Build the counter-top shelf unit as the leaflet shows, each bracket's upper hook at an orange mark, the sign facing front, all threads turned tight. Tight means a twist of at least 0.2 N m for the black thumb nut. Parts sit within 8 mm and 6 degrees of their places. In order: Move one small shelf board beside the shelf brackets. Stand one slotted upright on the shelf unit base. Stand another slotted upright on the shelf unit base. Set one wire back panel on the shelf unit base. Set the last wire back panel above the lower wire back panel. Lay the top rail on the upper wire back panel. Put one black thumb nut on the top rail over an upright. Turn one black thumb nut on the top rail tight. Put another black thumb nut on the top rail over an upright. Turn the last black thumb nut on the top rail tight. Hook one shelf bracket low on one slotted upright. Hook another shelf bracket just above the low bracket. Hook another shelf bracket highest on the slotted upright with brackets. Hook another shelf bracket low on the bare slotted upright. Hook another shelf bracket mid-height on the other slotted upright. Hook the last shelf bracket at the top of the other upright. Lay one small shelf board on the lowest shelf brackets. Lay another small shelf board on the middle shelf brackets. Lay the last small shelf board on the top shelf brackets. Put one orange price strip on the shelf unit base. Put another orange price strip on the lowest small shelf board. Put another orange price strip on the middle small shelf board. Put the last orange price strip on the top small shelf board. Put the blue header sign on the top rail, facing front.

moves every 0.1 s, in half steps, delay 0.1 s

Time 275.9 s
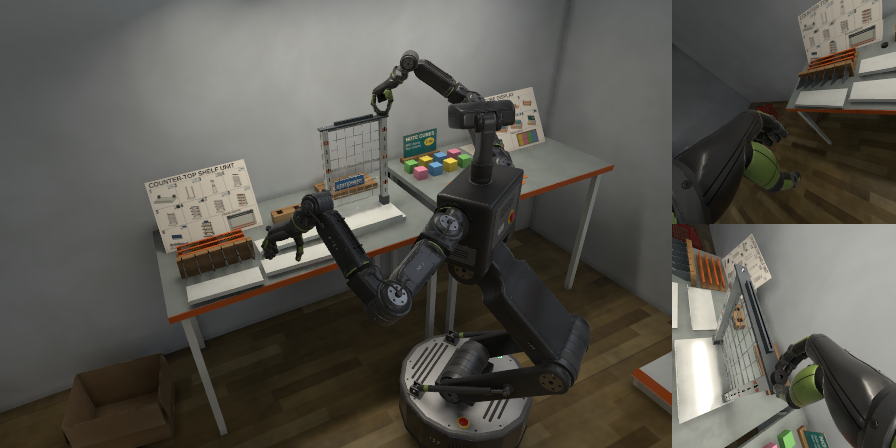C532 R536645694499600500410499543016t512530624i524561625m507560625r490541557l479541551e621639672 L452681509492600503592509463056t515489624i521418625m504417625r487418622l473415609e518677448

R502498502500528500500t509530488i497485494m499486493r500502499l500501499
R502498500500528500500
R502498500500530500500i497485494
R502496500500530500500
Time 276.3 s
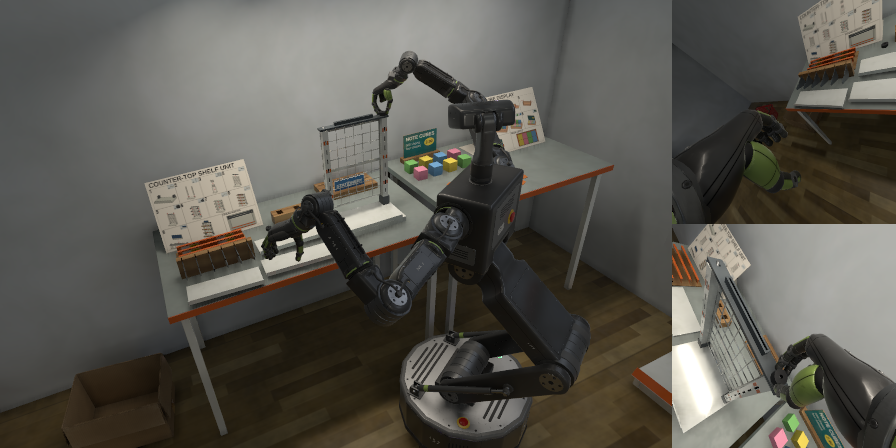C532 R536645694499600500421499562015t511530624i524561625m507560625r490543556l478542551e620638671 L452681509492600503592509463056t515489624i521418625m504417625r487418622l473415609e518677448

R502496500500528500500t511530488
R502498500500528500500
R504496498500528500500e496482488
R504496498500526500500t513530488
